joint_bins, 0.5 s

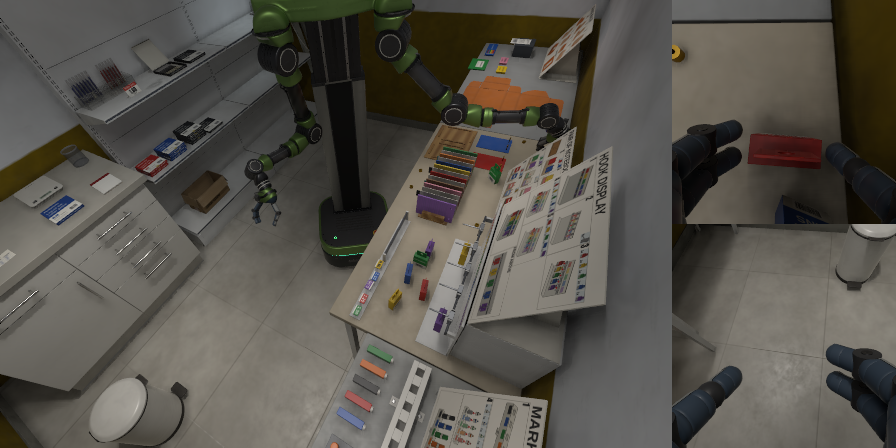R joints 46 -17 114 52 -85 50, 430 -399 -8, 60 -22 -77, -34 -94 1, 64, tips 0 -41 145, 12 40 146, -12 40 146. L joints 68 39 57 -7 -51 155, 286 900 54, -31 26 -91, 65 76 0, 64, tips 0 41 145, 12 -40 147, -12 -40 147. Torso joints 607. Base. Camera 1328 -20 996, -64 -5 -77, 6 99 -12

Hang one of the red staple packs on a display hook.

128 128 128 128 128 128 130 128 128 128 128 128 128 128 128 128 128 128 128 128 128 128 94 128 121 128 128 135 128 128 136 127 128 128 128 128
